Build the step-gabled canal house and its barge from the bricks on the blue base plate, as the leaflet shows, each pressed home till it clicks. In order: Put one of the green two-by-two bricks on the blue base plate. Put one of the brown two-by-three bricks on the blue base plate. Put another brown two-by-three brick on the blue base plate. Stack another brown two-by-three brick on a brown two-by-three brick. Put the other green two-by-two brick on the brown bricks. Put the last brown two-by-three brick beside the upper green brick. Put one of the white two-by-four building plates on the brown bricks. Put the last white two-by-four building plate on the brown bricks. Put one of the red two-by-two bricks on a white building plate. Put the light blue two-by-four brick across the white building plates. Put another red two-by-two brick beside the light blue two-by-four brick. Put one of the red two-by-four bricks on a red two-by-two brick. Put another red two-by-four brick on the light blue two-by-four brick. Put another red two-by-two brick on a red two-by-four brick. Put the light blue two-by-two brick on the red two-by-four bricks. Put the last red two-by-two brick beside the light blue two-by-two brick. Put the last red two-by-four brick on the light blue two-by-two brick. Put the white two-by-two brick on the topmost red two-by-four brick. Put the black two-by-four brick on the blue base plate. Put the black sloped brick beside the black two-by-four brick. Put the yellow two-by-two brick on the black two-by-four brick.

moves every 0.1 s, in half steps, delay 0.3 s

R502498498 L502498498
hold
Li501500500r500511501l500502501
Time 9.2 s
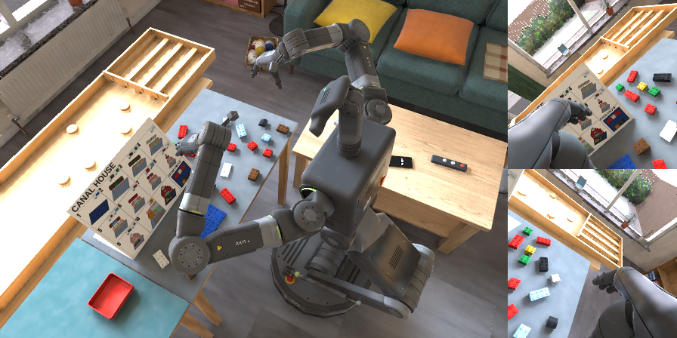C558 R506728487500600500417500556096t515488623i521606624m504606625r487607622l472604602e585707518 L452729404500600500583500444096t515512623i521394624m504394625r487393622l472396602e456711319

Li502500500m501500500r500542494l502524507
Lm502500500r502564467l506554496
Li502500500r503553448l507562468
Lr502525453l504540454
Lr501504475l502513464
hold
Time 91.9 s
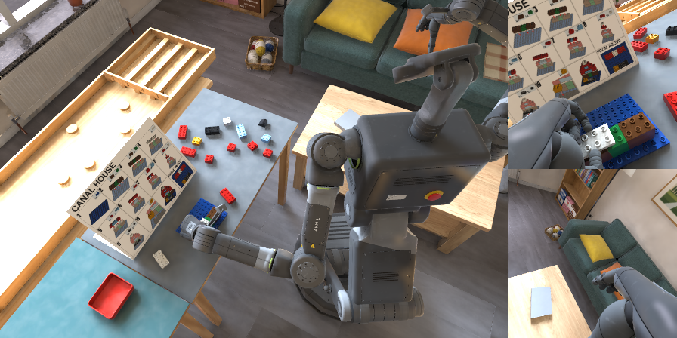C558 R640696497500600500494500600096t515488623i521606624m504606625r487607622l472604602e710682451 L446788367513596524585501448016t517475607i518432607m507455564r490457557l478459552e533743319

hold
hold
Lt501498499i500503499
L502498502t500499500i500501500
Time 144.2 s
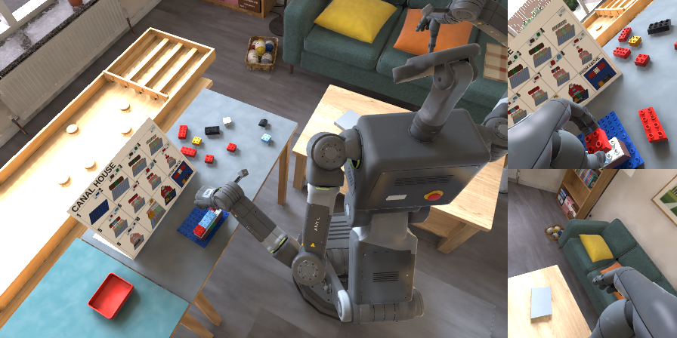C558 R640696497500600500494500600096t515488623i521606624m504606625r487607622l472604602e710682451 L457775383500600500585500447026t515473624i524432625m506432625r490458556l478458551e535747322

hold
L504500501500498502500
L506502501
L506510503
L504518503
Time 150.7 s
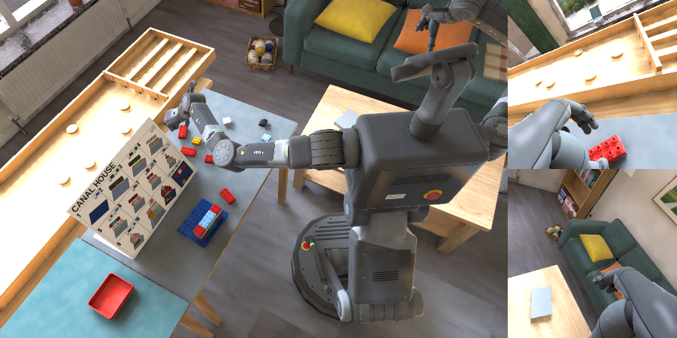C558 R640696498500600500494500600096t515488623i521606624m504606625r487607622l472604602e710682451 L412787483500599517600500497043t515483624i523425625m507425625r490460566l479461559e477733406

hold
hold
L504496499
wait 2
L502496498
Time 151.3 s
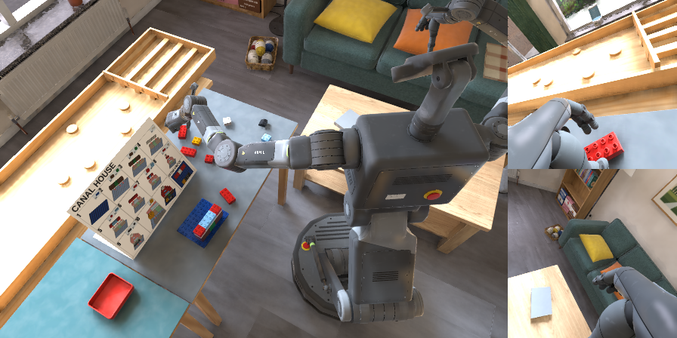C558 R640696498500600500494500600096t515488623i521606624m504606625r487607622l472604602e710682451 L413789484500599517600500497043t515483624i523425625m507425625r490460566l479461559e478733406

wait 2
L500504498
L500514498
L500522498
L500524498
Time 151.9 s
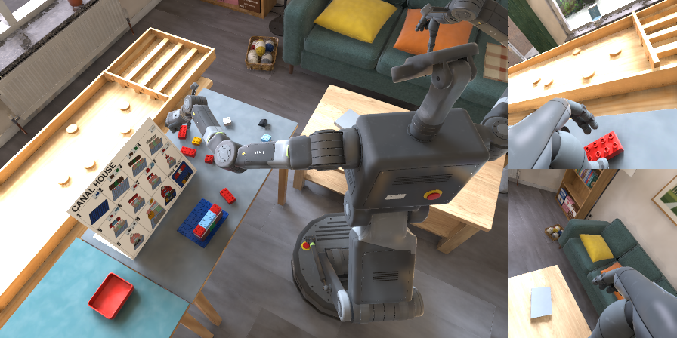C558 R640696498500600500494500600096t515488623i521606624m504606625r487607622l472604602e710682451 L413789484500599517600500497043t515483624i523425625m507425625r490460566l479461559e478734406

L500522498
L502516498
L502508498
hold
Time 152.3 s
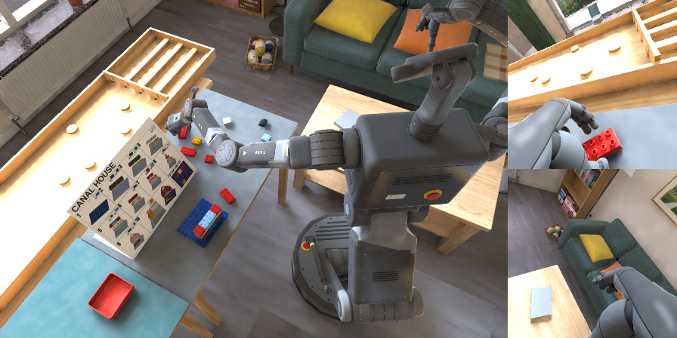C558 R640696498500600500494500600096t515488623i521606624m504606625r487607622l472604602e710682451 L413794483501599517600500497043t515483624i523425625m507425625r490460566l479461559e479735407

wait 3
Lt500497500i501503500m500503500
L500498500t500491500i501508500m500508500
Lt500489500i500511500m500511500
L502498498t500495500i500504500m500504500
